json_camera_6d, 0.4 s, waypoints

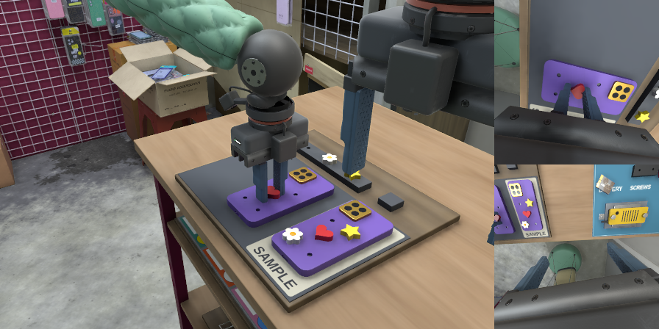R 130 17 314, 3 85 52, 65 38 -66, 110. L 37 41 671, 3 85 52, 84 -30 44, 23. Camera 426, -3 -85 -52
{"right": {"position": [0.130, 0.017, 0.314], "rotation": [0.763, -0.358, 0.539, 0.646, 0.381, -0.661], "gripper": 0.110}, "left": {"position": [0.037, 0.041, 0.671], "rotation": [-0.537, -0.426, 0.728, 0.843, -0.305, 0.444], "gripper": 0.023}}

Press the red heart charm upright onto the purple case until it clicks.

{"right": {"position": [0.133, 0.017, 0.316], "rotation": [0.763, -0.357, 0.539, 0.646, 0.382, -0.661], "gripper": 0.110}, "left": {"position": [0.039, 0.042, 0.674], "rotation": [-0.537, -0.428, 0.727, 0.843, -0.302, 0.446], "gripper": 0.038}}
